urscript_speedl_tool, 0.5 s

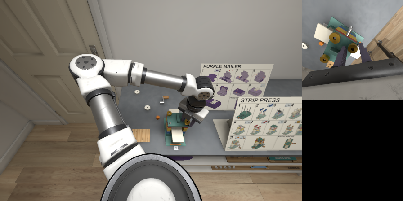R 175 513 297, 0 100 0, 72 0 -70, 35. Base. Head 0 50. Camera 669, 0 77 64, 100 0 0

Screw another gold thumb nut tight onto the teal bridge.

speedl(in_tool([0.001, 0.001, 0.000, 0.00, 0.01, -2.01]), a=5)
rq_move(174)
set_base([0.000, 0.000, 0.000])
set_head([0.00, 0.00])
